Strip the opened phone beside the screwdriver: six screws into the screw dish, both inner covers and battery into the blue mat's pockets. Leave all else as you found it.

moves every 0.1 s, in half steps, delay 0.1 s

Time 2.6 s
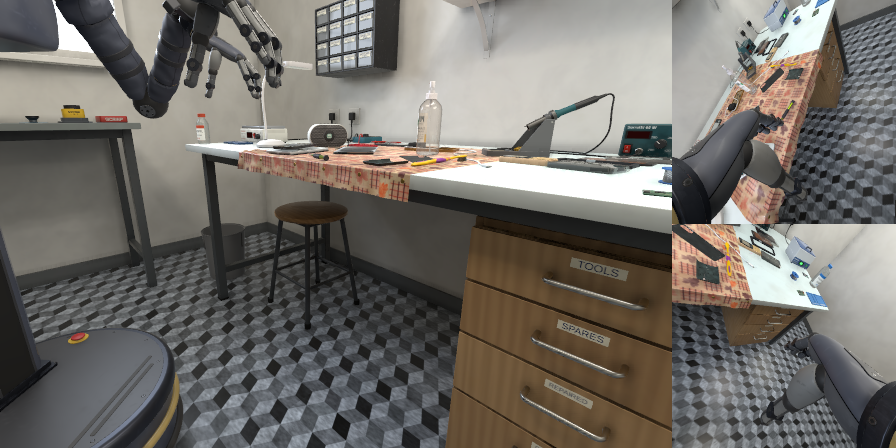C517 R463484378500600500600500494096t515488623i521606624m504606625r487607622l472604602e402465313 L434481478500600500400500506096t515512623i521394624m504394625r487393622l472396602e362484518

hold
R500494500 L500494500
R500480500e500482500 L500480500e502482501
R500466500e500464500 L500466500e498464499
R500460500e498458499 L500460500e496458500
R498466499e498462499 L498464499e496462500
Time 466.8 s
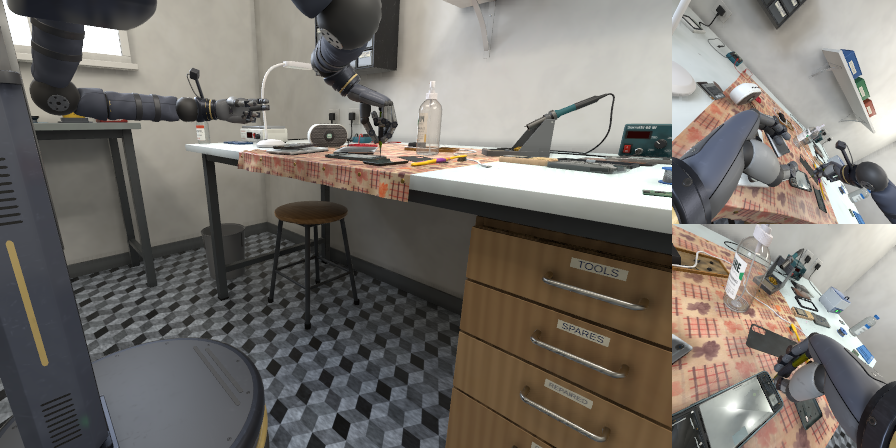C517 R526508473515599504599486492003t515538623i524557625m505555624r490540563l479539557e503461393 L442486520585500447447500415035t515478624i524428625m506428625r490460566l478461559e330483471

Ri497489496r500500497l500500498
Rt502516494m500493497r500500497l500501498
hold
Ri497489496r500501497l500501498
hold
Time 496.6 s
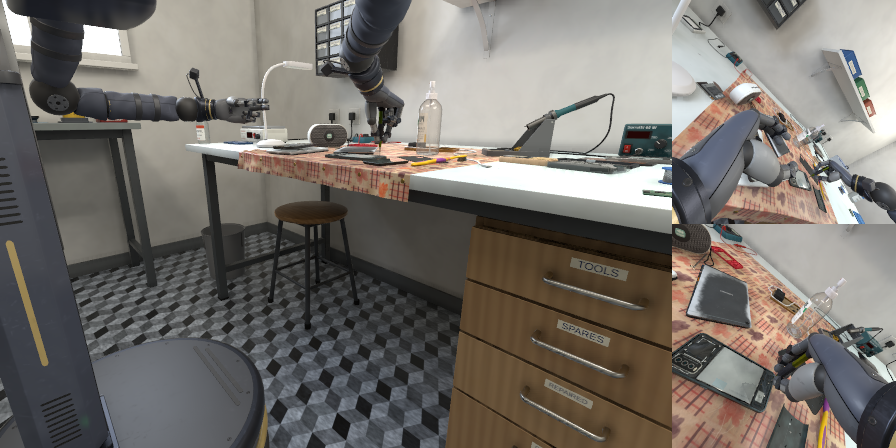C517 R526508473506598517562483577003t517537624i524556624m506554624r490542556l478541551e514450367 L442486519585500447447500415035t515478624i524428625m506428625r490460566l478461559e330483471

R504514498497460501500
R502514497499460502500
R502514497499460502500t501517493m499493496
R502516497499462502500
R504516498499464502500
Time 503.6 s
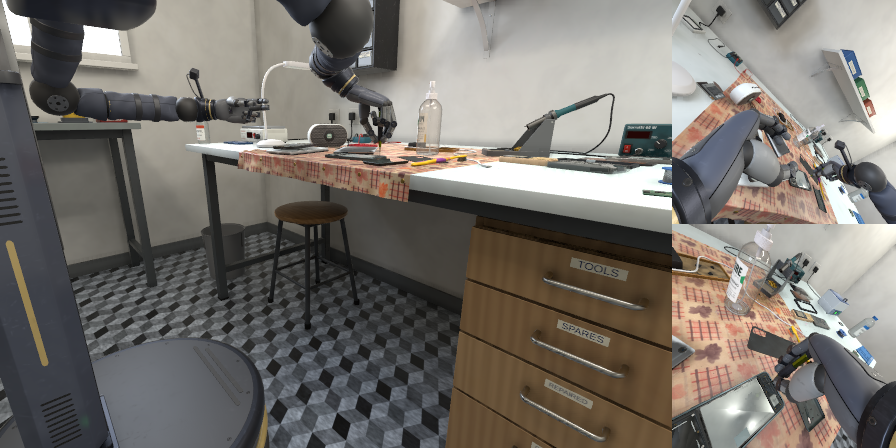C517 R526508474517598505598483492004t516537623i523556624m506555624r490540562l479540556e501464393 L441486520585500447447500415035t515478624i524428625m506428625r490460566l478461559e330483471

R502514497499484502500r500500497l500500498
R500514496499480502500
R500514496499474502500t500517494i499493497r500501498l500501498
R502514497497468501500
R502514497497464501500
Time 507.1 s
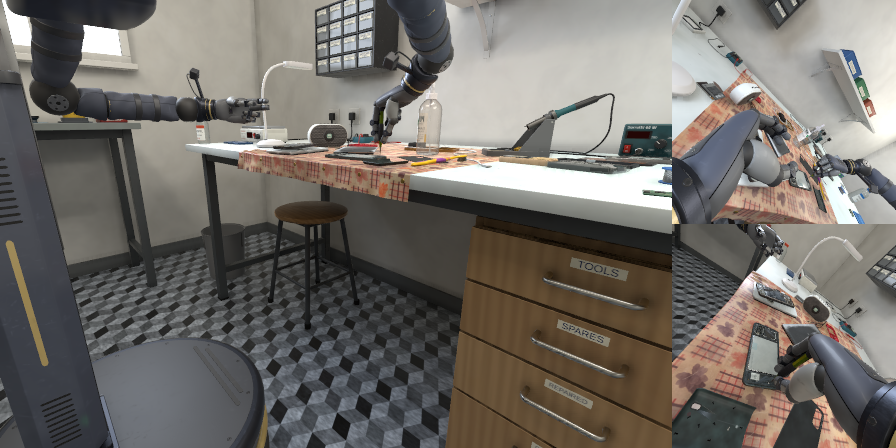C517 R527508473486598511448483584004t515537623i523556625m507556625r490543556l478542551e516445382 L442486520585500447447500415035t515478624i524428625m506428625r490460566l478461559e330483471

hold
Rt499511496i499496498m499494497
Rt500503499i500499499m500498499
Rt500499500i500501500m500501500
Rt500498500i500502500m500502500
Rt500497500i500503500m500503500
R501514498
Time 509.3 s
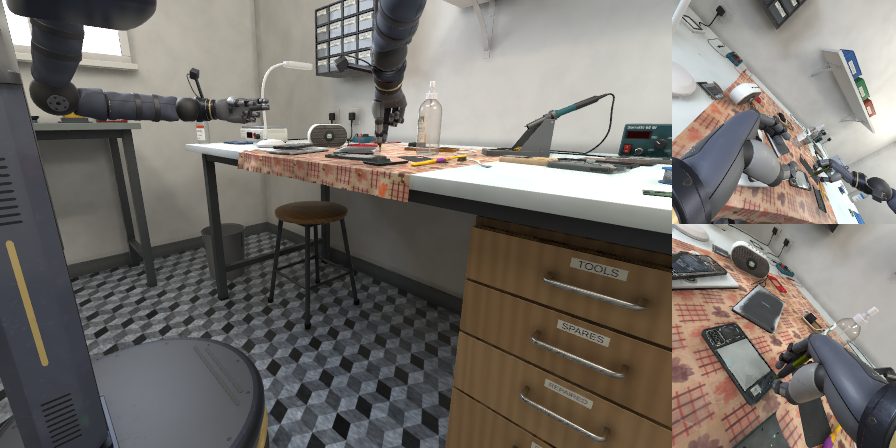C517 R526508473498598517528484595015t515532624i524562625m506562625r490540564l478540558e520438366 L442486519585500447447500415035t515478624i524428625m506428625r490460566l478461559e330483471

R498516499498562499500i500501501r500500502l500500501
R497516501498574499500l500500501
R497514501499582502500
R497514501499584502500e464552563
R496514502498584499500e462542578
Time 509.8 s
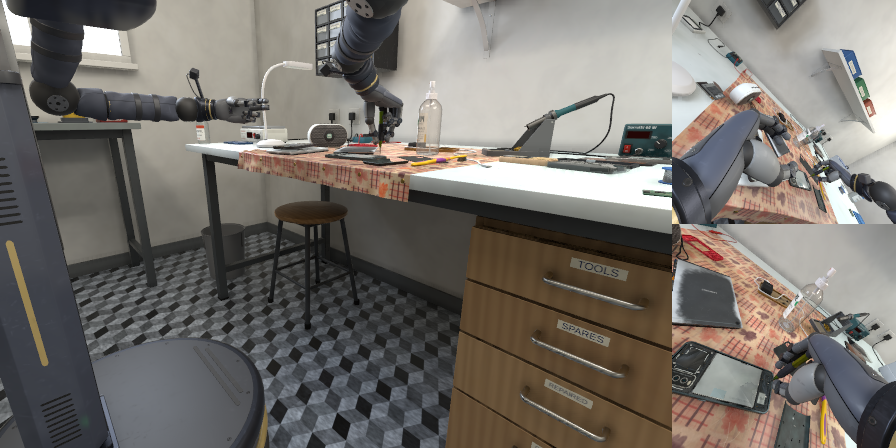C517 R527508473509598515580484557016t515532624i524563626m506562625r490540566l479539560e511456369 L442486519585500447447500415035t515478624i524428625m506428625r490460566l478461559e330483471

R498514503498584499500e457538589
R498514503497574501500e458530584
R496514502497560501500e463520569
R497514501497540501500
R498514499497518501500
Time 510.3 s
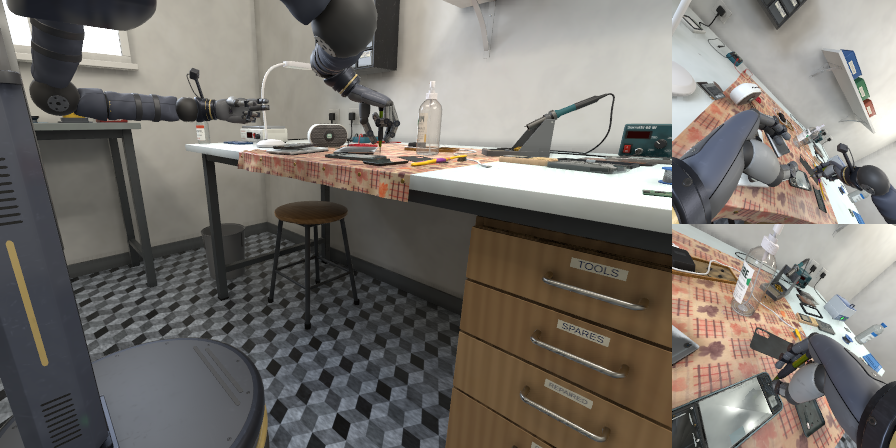C517 R526508474517598506599484496016t515532624i524563626m506562625r490540566l479539560e502464390 L442486520585500447447500415035t515478624i524428625m506428625r490460566l478461559e330483471

hold
hold
hold
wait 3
Rt500505500i500494500m500495500
hold
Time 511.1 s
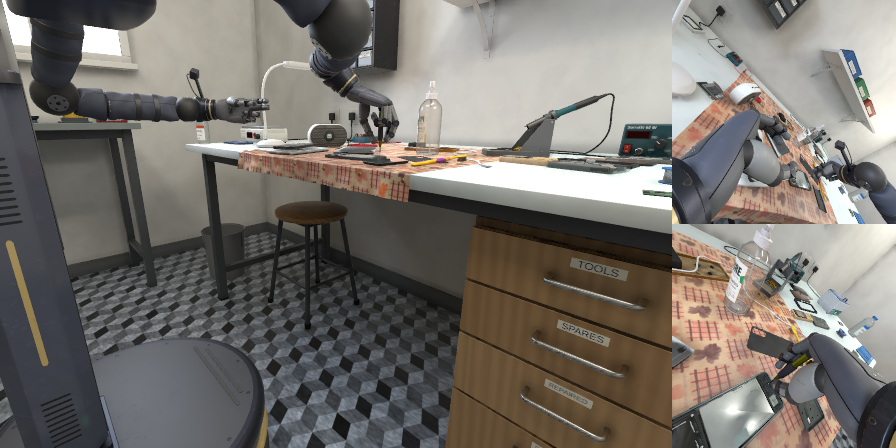C517 R526508474517598505598483492016t515532624i524563626m506562625r490540566l479539560e500464393 L442486520585500447447500415035t515478624i524428625m506428625r490460566l478461559e330483471

Rt500505500i500494500m500495500
Rt500502499i500498499m500499499
Rt501509497i499496498m500497498r500501498l500500498
Rt501516494i498493497m499494497r500500497l501500497
Rt502519493i498491497m499492496
Ri498491497m499492496r500500497l501501497
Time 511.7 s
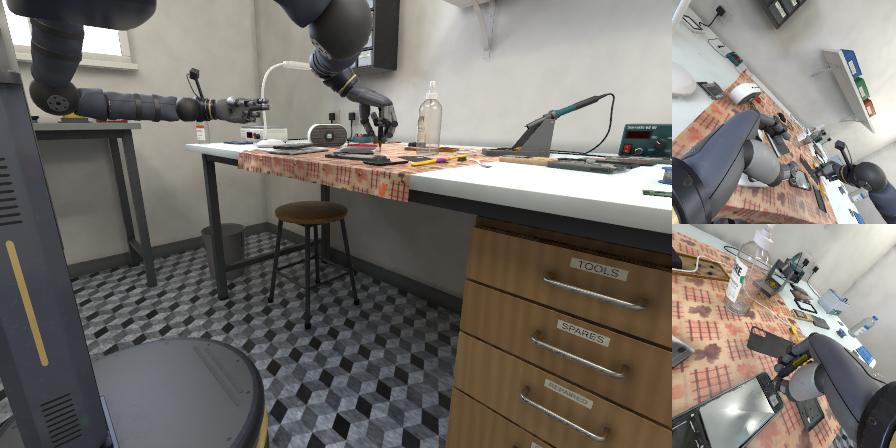C517 R526508474517598505598483492005t515536624i524556625m506557625r490540564l479539558e500464393 L442486520585500447447500415035t515478624i524428625m506428625r490460566l478461559e330483471

R501514498499498502500r500500497
R501514498499496502500t502518493m500493497r500500497l500500498
R502514497499492502500r500500497l500500498
R500514496499486502500t501518493l500500498
R499514497499478502500r500501497l500501498
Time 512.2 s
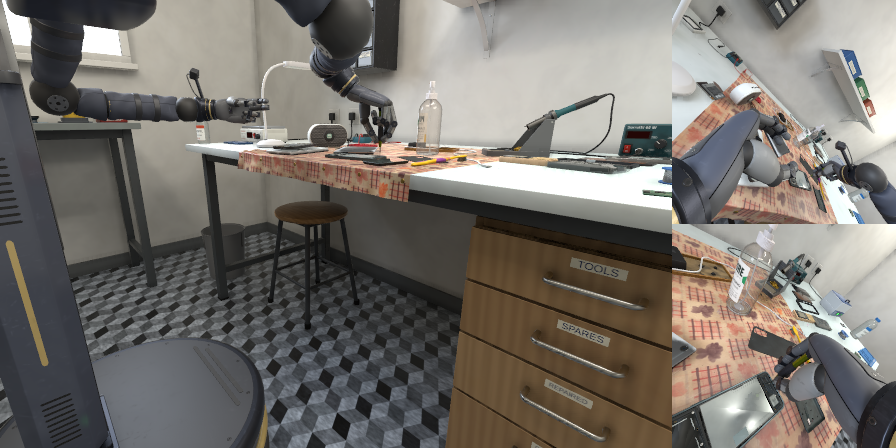C517 R526508474516598506599484495003t515537624i523556625m506556624r491540560l479540554e501464392 L441486520585500447447500415035t515478624i524428625m506428625r490460566l478461559e330483471

R500514496498472499500
R500514496498468499500
R502514497499464502500r499501499l500501499
R503514495499462502500e522486455
R502514494499460502500
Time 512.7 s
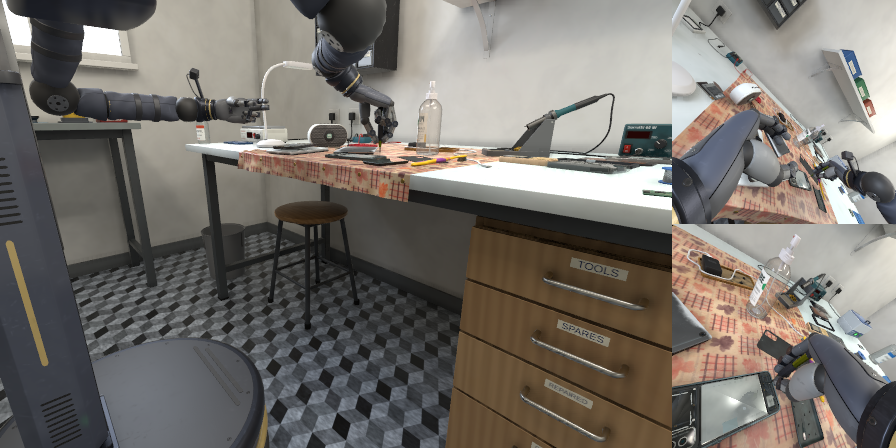C517 R526508474515598510596483521003t515537624i523556625m506556624r490541557l479541552e505463383 L441486520585500447447500415035t515478624i524428625m506428625r490460566l478461559e330483471

R503514495499460502500r500501499l500501499
R502514497499460502500
R503514495497460501500
R503514495497460501500
R503514495500462500500e515476469
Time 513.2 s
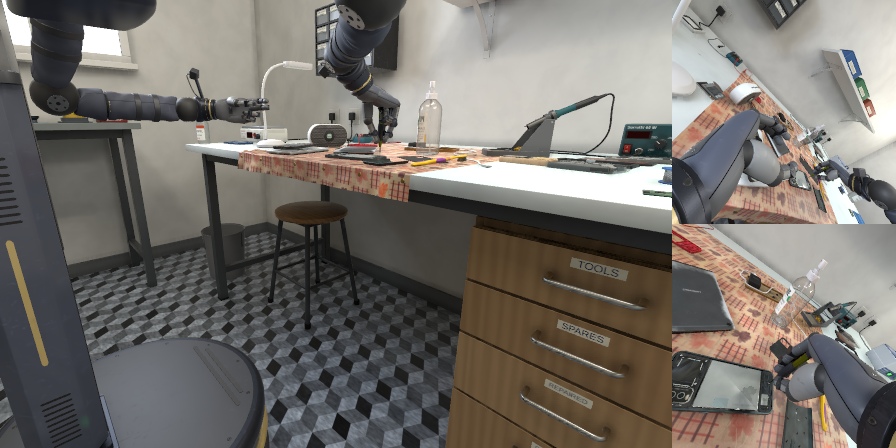C517 R526508473510598514582484555003t515537624i523556625m506556624r490542556l478542551e510458372 L441486520585500447447500415035t515478624i524428625m506428625r490460566l478461559e330483471

R503514495500462500500
R503514495497460501500
R505514496497460501500
R504514498499460502500
R503514495499460502500
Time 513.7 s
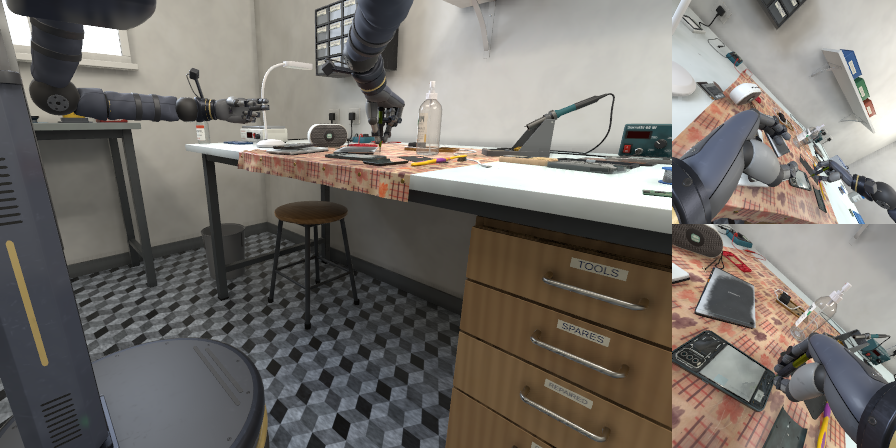C517 R526508473505598517556483581003t515537624i523556625m506556624r490542556l478542551e514450366 L442486520585500447447500415035t515478624i524428625m506428625r490460566l478461559e330483471

R503514495497460501500
R504514498497462501500
R504514498499462502500
R502514497499462502500
R505514496498464499500
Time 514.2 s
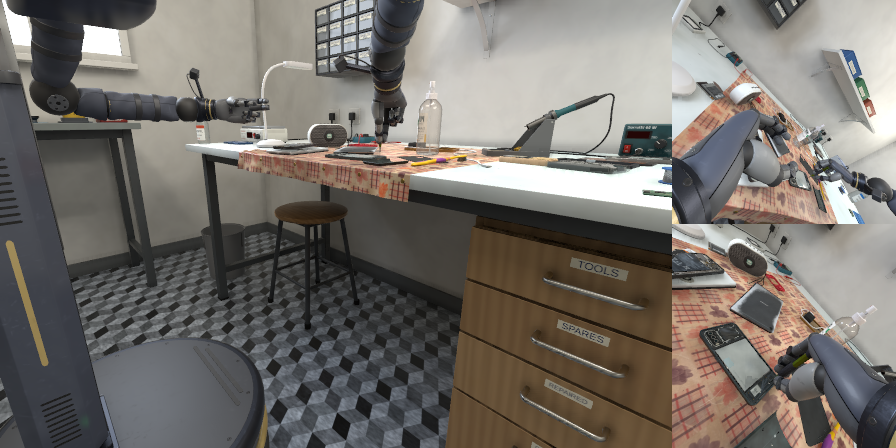C517 R527508473498598517523484596003t515537624i523556625m506556624r490542556l478542551e519440366 L442486520585500447447500415035t515478624i524428625m506428625r490460566l478461559e330483471

R504514498498466499500
R504514498497464501500t500518493i498491496r500501500
R504514498497462501500
R504514498500460500500
R503514499500460500500
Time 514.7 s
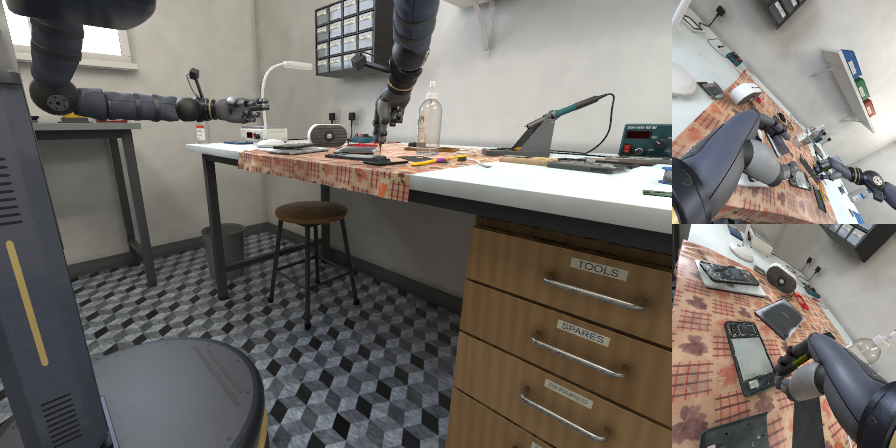C517 R527508473492599515489484598003t516538624i523556625m506556624r490543556l478542551e520439370 L441486520585500447447500415035t515478624i524428625m506428625r490460566l478461559e330483471

R503514499500460500500
R503514499498464499500
R503514499498468499500
R501514498498472499500e494502534
R501514498498478499500
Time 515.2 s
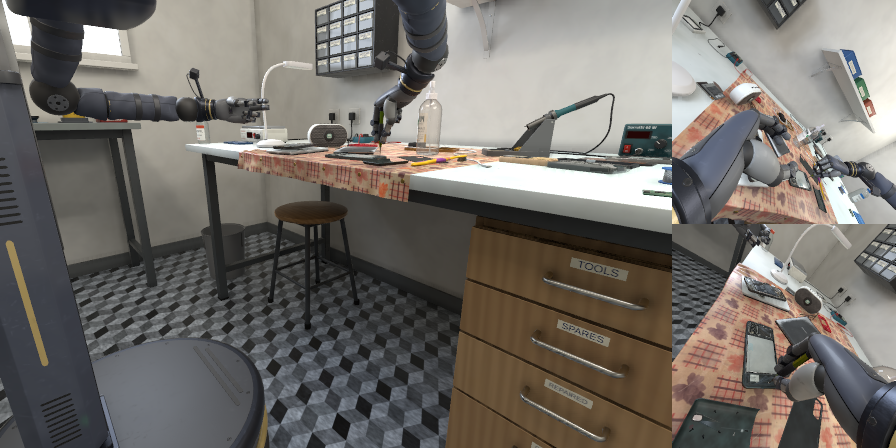C517 R527508473487598512457484589003t515538624i523556625m506556624r490543556l478542551e517444378 L442486520585500447447500415035t515478624i524428625m506428625r490460566l478461559e330483471

R503514499498486499500
R501514498500490500500t499517493m500494497
R501514498
hold
hold
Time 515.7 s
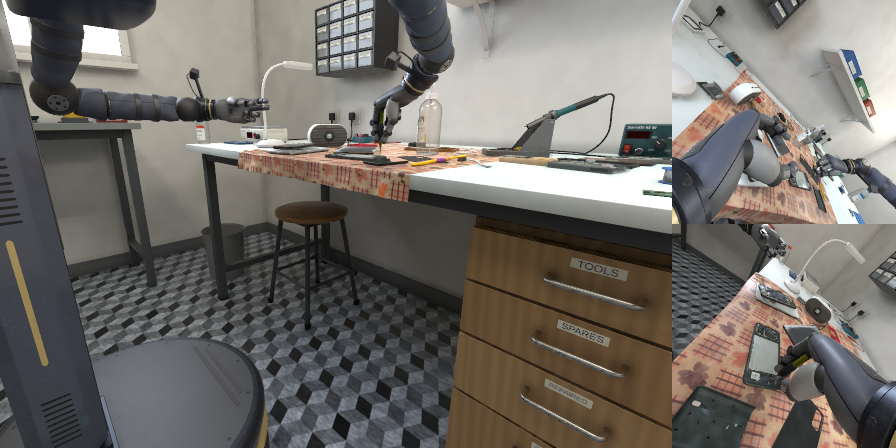C517 R527508473486598511446483582003t515538624i523556625m506556624r490543556l478542551e516444383 L442486520585500447447500415035t515478624i524428625m506428625r490460566l478461559e330483471

Rt499512496i499493498m500495498
Rt500504499i500498499m500499499
Rt500499500i500501500m500501500
Rt500498500i499503500m500502500
Rt500497500i499504500m500503500
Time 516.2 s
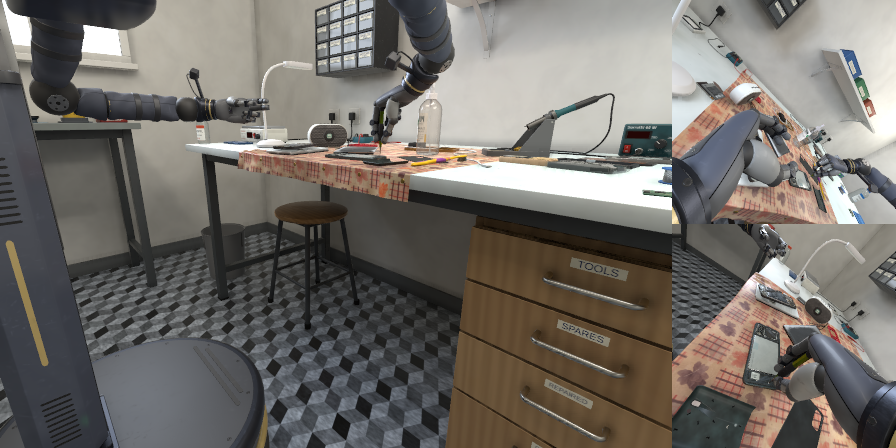C517 R527508473486598511446483582005t515536624i524557625m506557625r490543556l478542551e516443383 L442486520585500447447500415035t515478624i524428625m506428625r490460566l478461559e330483471

Rm500503500
hold
R499514497497500501500t500499500i500501500r500499502l500499501
R499514497497504501500t500498500i501501500m500501500r500497503l501498505
R499514497498520499500i501501500r500498506l500498503
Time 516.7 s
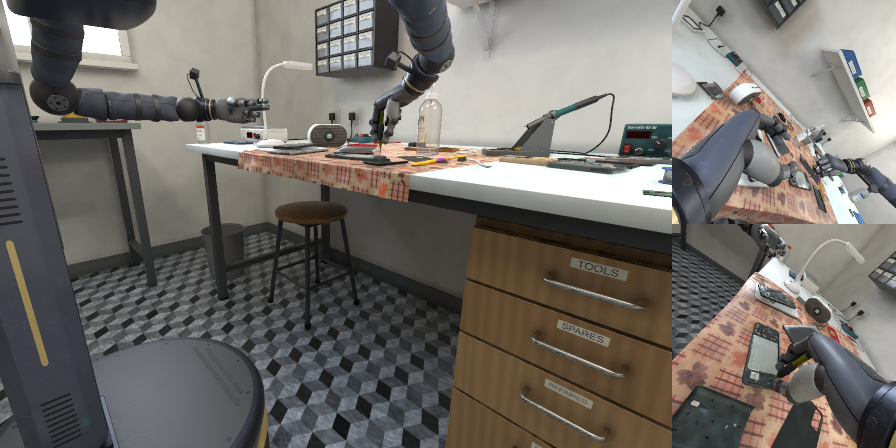C517 R528508473486598511446483583012t515534624i523561625m506560625r490543556l478542551e516443383 L442486520585500447447500415035t515478624i524428625m506428625r490460566l478461559e330483471

R498514496498540499500m500501500r500499504l501498505
R497516493497554501500i500501500r500500503l500499504
R497516493497562501500r500500502l501499504e516468449
R496514495498556499500r500500502e519452470
R495516497500542500500r500500502e515456488
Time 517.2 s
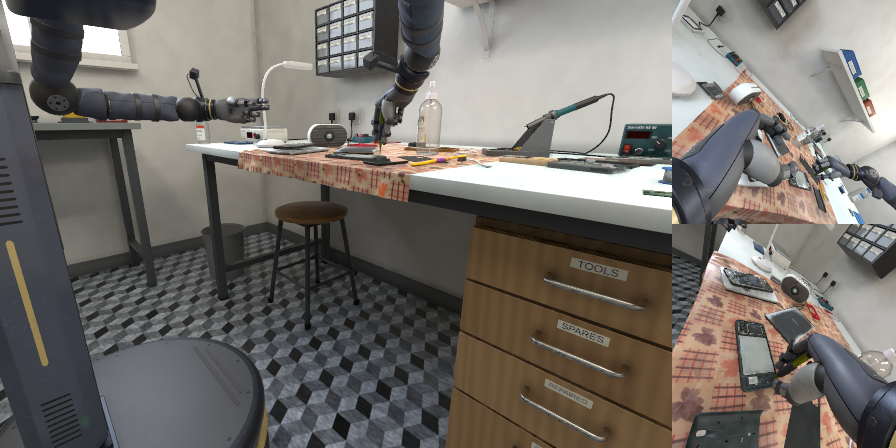C517 R528508473491599514482484597015t515532624i524562625m506562625r490540563l478539558e519440371 L442486519585500447447500415035t515478624i524428625m506428625r490460566l478461559e330483471

R497516498499534502500r500500502l500500501e510466499
R496516495499530502500r500500502e504486498
R493516496499530502500e497512491
R492516497497534501500e487546480
R497516498497542501500e475576477
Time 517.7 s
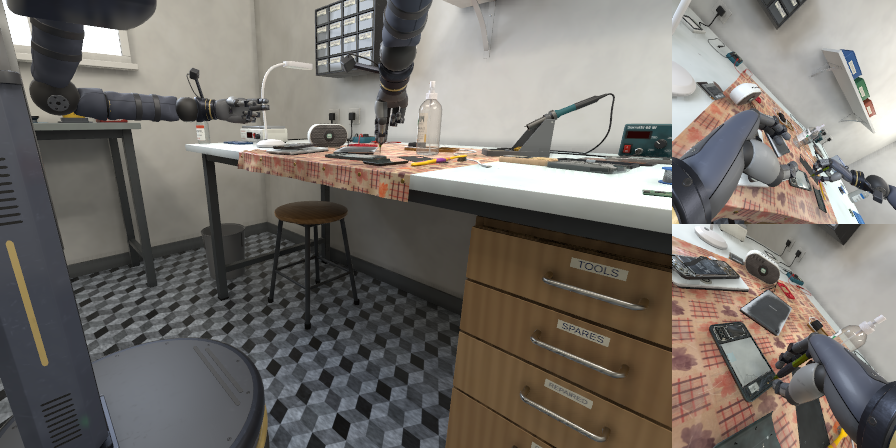C517 R527508473496598517516483597015t515532624i524562625m506562625r490540565l479539560e522433368 L442486520585500447447500415035t515478624i524428625m506428625r490460566l478461559e330483471

R499516497497550501500
R499516497497558501500
R498516499498570499500
R497516501498580499500
R496514502500584500500e465556558
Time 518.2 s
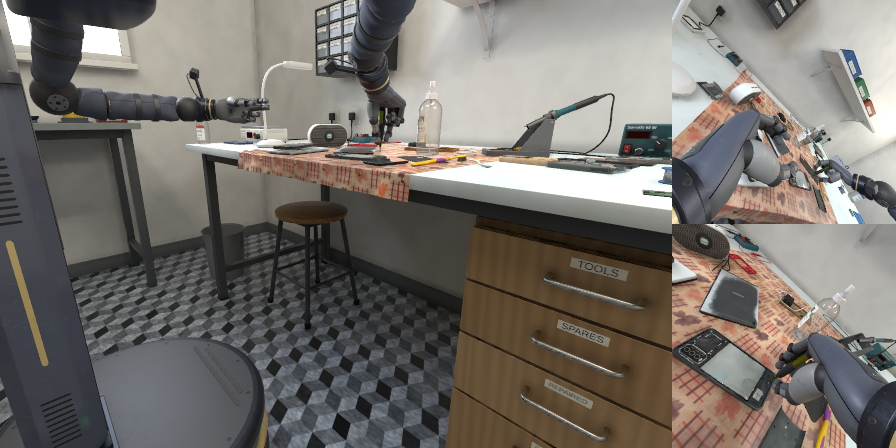C517 R527508473505599516561484578015t515532624i524562625m506562625r490540566l479539560e515450366 L442486519585500447447500415035t515478624i524428625m506428625r490460566l478461559e330483471

R496514502500584500500e465546573
R498514503497584501500e460542584
R498514503497580501500e456534586
R496514502497564501500e461522575
R497514501497546501500
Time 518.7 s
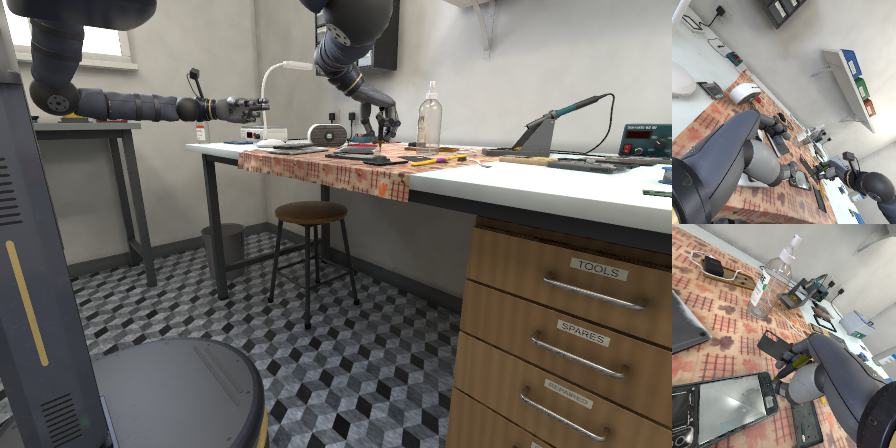C517 R527508474515598509598484513015t515532624i524562625m506562625r490540566l479539560e505462385 L442486520585500447447500415035t515478624i524428625m506428625r490460566l478461559e330483471

R498514499497524501500
hold
hold
hold
hold
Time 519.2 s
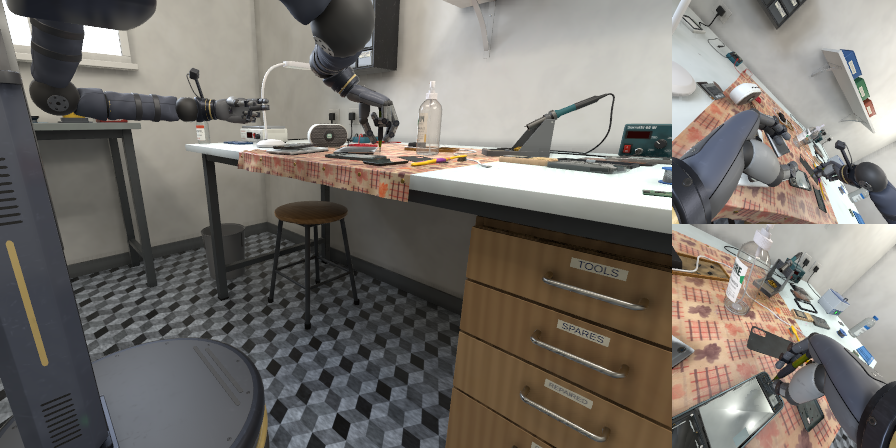C517 R526508474517598505598484492015t515532624i524562625m506562625r490540566l479539560e501463393 L442486520585500447447500415035t515478624i524428625m506428625r490460566l478461559e330483471

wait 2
Rt500504500i500496500m500496500
hold
Ri500496500
Rt500499500
Rt501505498i500498499
Rt501512496i499495498m500496498r500500497l501500498
Rt502520493i498491497m500492496
Rr500500497l501500497
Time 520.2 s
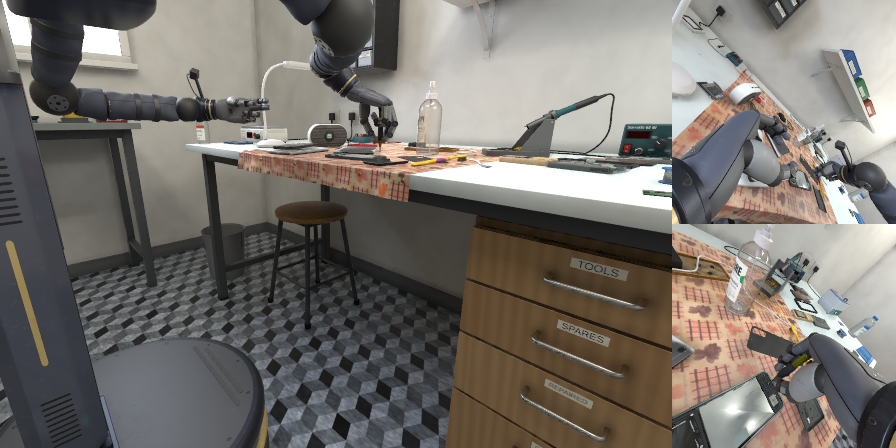C517 R526508474517598505598484492006t515536623i524557625m506557624r490540565l479539559e501463393 L442486520585500447447500415035t515478624i524428625m506428625r490460566l478461559e330483471

Rt502517494r500500497l501500497
R501514498499496502500
R501514498499490502500r500500497l500500498
R502514497500486500500m499494498r500500497l500500498
R502514497500480500500
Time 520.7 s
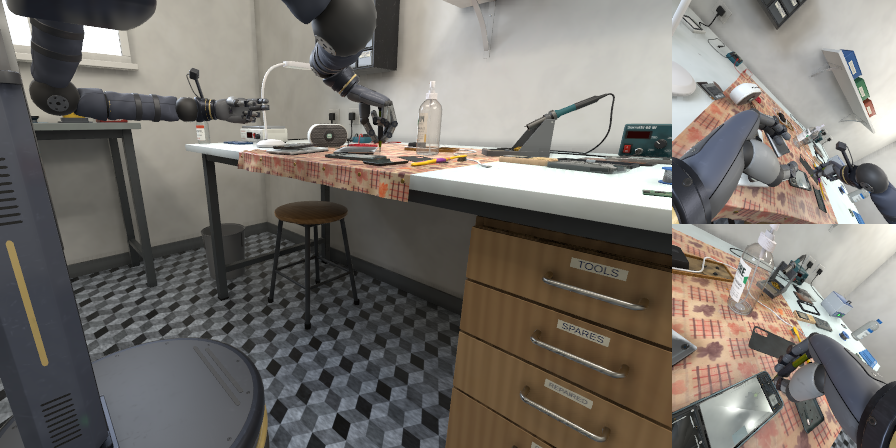C517 R526508474516598506599484497004t515537624i523557625m506556624r491540560l479539555e502463392 L441486520585500447447500415035t515478624i524428625m506428625r490460566l478461559e330483471

R502514497499472502500r500501498l500501498
R502514497497468501500
R502514497497464501500
R502514497499460502500r499501499l500501499e521486456
R503514495500460500500e522484455
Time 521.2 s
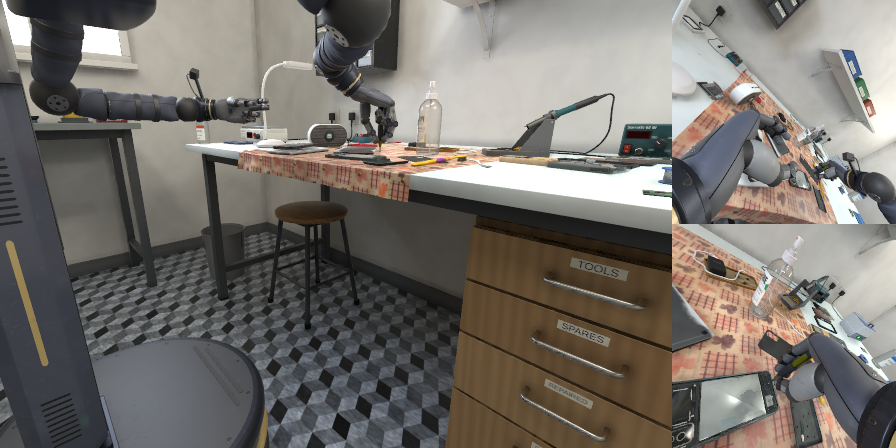C517 R526508474514599510595484525004t515537624i523557625m506555624r491541558l479540553e506462383 L441486520585500447447500415035t515478624i524428625m506428625r490460566l478461559e330483471

R503514495500460500500e518484457
R502514497499460502500r500501499l500501499
R502514497499462502500
R503514495499462502500
R503514495499460502500
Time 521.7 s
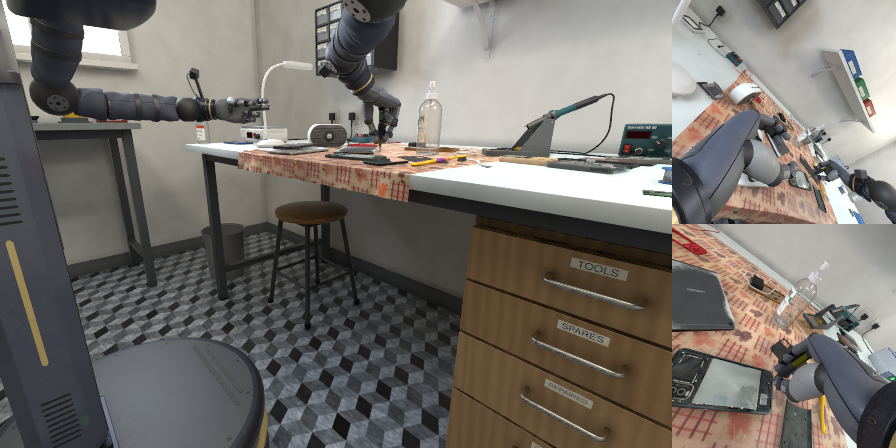C517 R526508473509598515580484558004t515537624i523557625m506555624r490542556l478542551e511456372 L441486520585500447447500415035t515478624i524428625m506428625r490460566l478461559e330483471

R502514497498460499500
R502514497498460499500
R505514496499460502500e516470482
R504514498499460502500e518466488
R502514497497460501500e516466494
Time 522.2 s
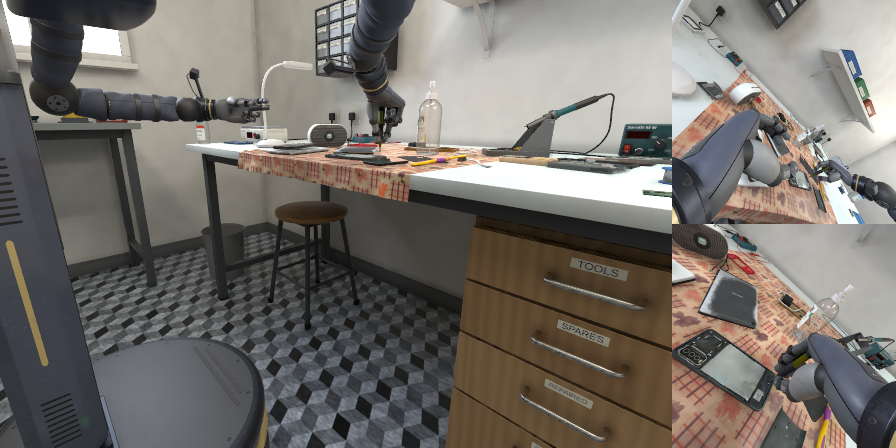C517 R527508473504598517553483583003t515537624i523557625m506555624r490542556l478542551e515450366 L442486520585500447447500415035t515478624i524428625m506428625r490460566l478461559e330483471

R502514497497460501500e516464501
R502516497499462502500e516462505
R502516497499462502500e516458515
R504514498497462501500e512466518
R504514498497464501500e505486515
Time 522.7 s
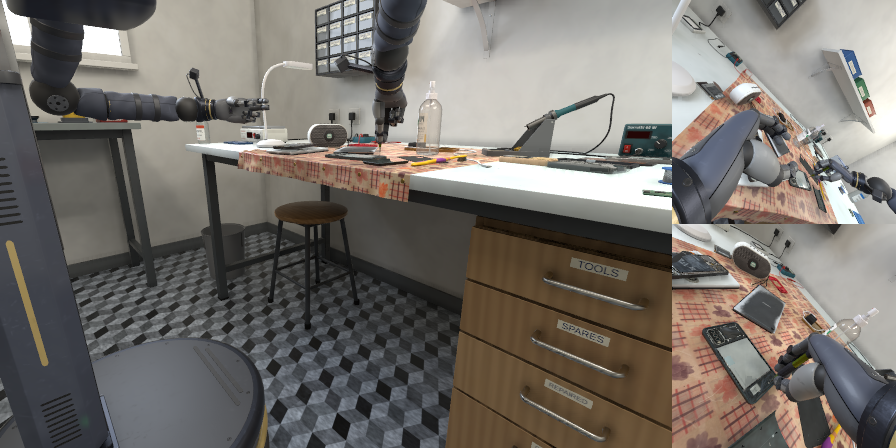C517 R527508473497598517519484597003t515538624i523557625m506555624r490542556l478542551e520438366 L442486519585500447447500415035t515478624i524428625m506428625r490460566l478461559e330483471

R504516498499464502500t500516494i498491496m500496498r500501499
R504514498500462500500
R502514497498460499500
R501514498498460499500
R503514499500460500500
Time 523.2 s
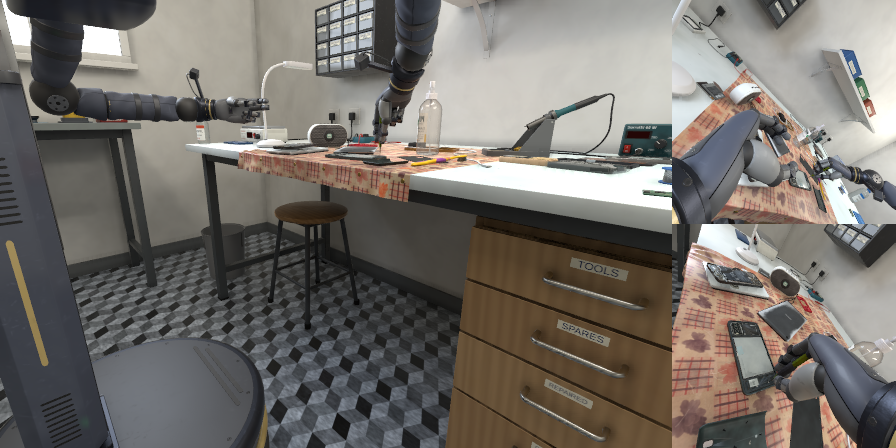C517 R527508473492599515485484598003t515538623i523558625m506555624r490543556l478542551e520439369 L442486519585500447447500415035t515478624i524428625m506428625r490460566l478461559e330483471

R503514499499462502500
R503514499497464501500
R500514500498468499500
R500514500498474499500
R501514498500480500500
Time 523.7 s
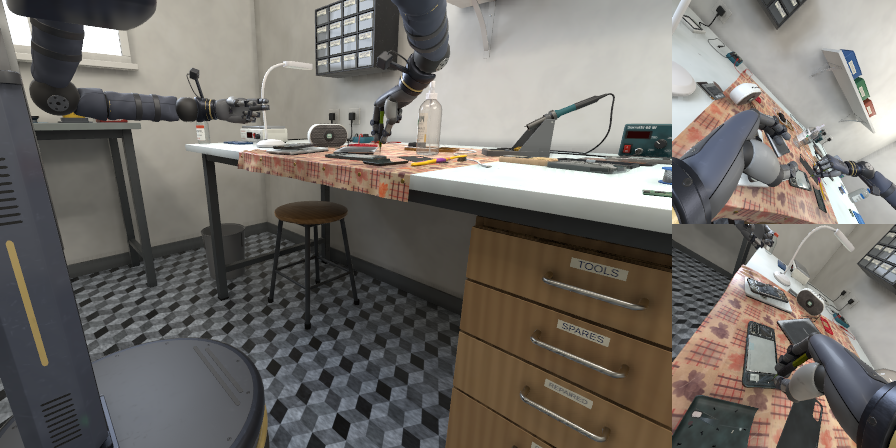C517 R527508473487598512455484588003t515538623i523557625m506555624r490543556l478542551e517444378 L442486520585500447447500415035t515478624i524428625m506428625r490460566l478461559e330483471

R501514498500484500500
R500514500498490499500
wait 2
Rt500510497i499494498m500497499
Rt500502500i500498500m500499500
Rt500499500i500501500m500501500
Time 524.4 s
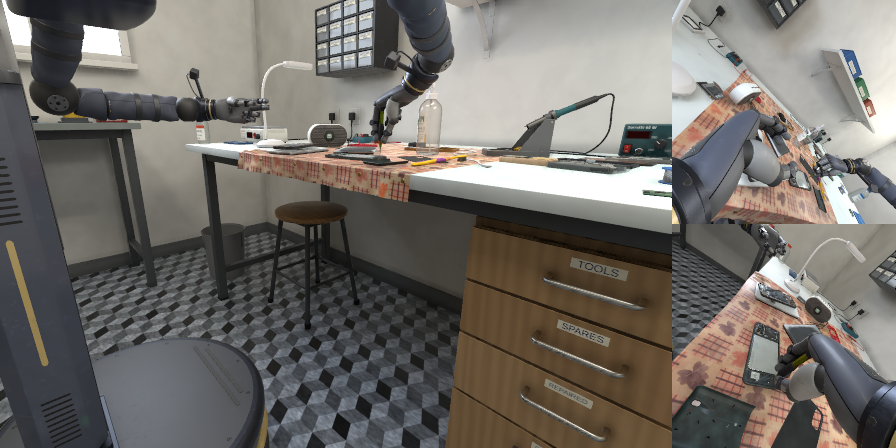C517 R528508473486598511446484583004t515537624i523558625m506555624r490543556l478542551e516444382 L442486520585500447447500415035t515478624i524428625m506428625r490460566l478461559e330483471

Rt500498500i500502500m500503500
Rt500498500i500503500m500503500
R499514497
hold
Ri500500499
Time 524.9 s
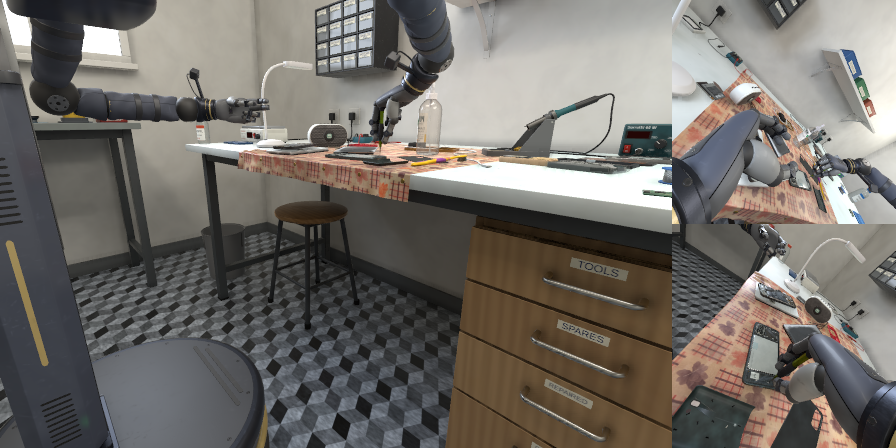C517 R528508473487598511446484583010t515535624i523561625m506559624r490543556l478542551e516444382 L442486520585500447447500415035t515478624i524428625m506428625r490460566l478461559e330483471

Rt500498500i500500499m500502500r500499502l500499501
Rt500497500i500501500m500503500r500498506l501498505
R499514497497504501500m500503501r500499505l500499504
R499514497497522501500r500499503l500499503e506498473
R499514494498540499500r500498504l500500502e511494450
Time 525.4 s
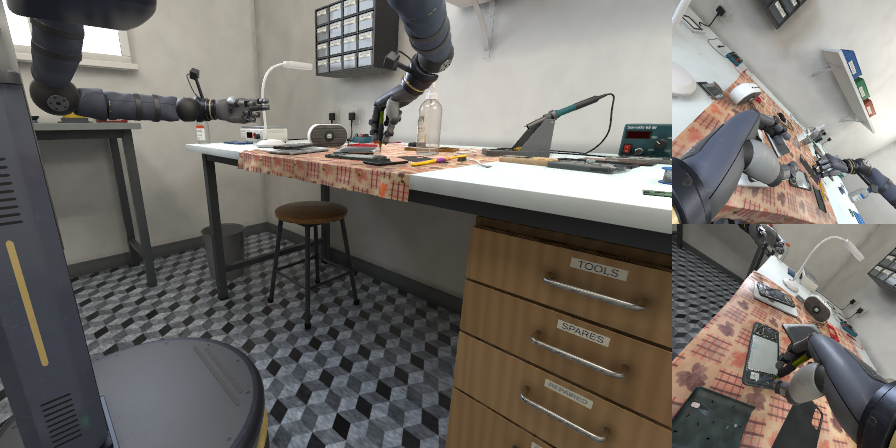C517 R527508473487599511449484585015t515532624i523562625m506562625r490541561l478540555e516444382 L442486520585500447447500415035t515478624i524428625m506428625r490460566l478461559e330483471

R499516494498554499500e511488443
R496516495499560502500m501500500e514472452
R496514495499554502500r500500502l500500502
R495514497500544500500
R495516497500536500500
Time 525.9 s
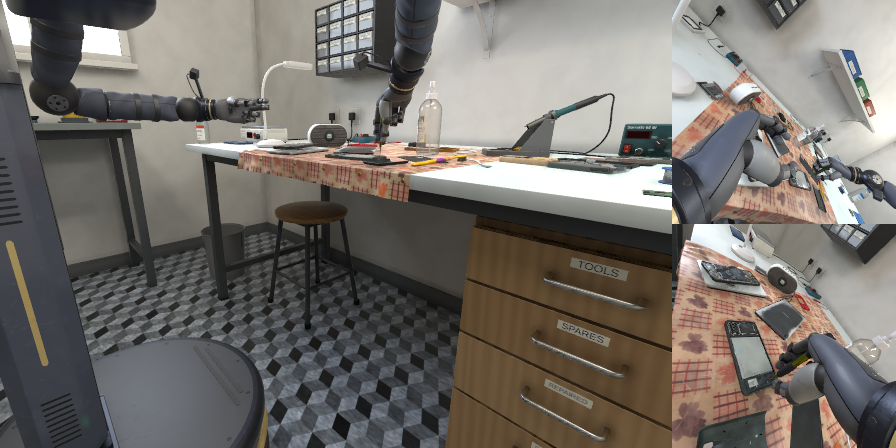C517 R528508473493599516496484599015t515532624i523562625m507562625r490539565l478540558e520437370 L442486519585500447447500415035t515478624i524428625m506428625r490460566l478461559e330483471

R495516497497532501500r500501501l501499502e503488495
R495516497497532501500e494520487
R495516497499538502500e482558476
R497516498499546502500e471580479
R499516497497552501500
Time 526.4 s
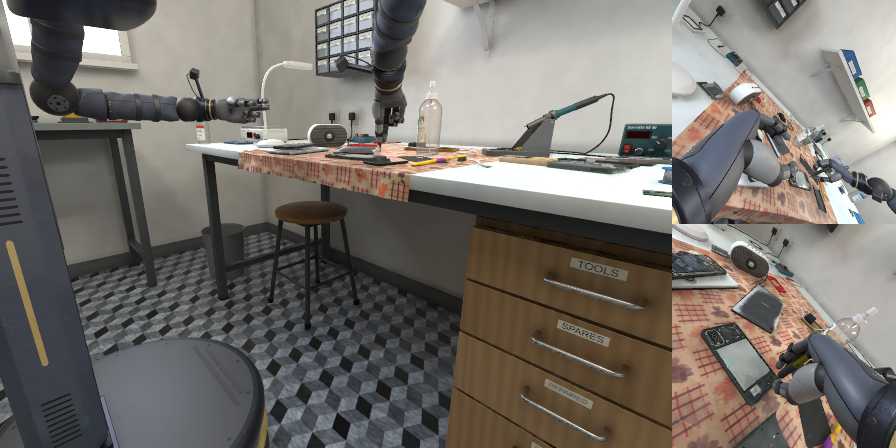C517 R527508473499598518529483594015t515532624i523562625m507562625r490540566l479539560e520438366 L442486520585500447447500415035t515478624i524428625m506428625r490460566l478461559e330483471

R498516499497562501500
R497516501498574499500
R497514501498582499500
R497514501498584499500e464552563
R496514502498584499500e465542577
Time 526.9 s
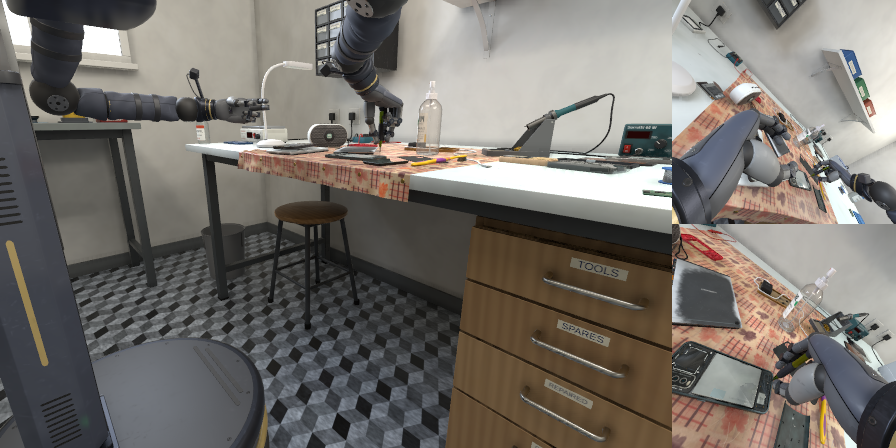C517 R527508473509598515580484557015t515532624i523562625m507562625r490540566l479539560e511456370 L442486519585500447447500415035t515478624i524428625m506428625r490460566l478461559e330483471

R496514502499584502500e459538586
R496514502499574502500
R496514502497560501500
R497514501497540501500
R498514499497518501500
